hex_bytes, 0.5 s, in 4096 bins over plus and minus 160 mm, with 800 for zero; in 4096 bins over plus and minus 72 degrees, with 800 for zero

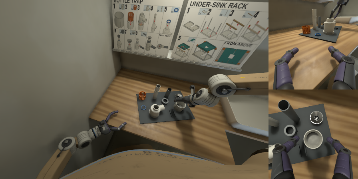R 339 540 330, 7 89 45, 99 0 -16, 80, tips 0 -49 146, 0 48 147. L -97 601 241, 78 17 60, 61 0 -80, 88, tips 0 52 146, 0 -52 147. Base. Camera 638, 0 77 63, 100 0 0

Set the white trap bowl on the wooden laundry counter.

7A07FA8BC8008008005BC8008008008008008008008008008008008004D3800800800800800800800800800
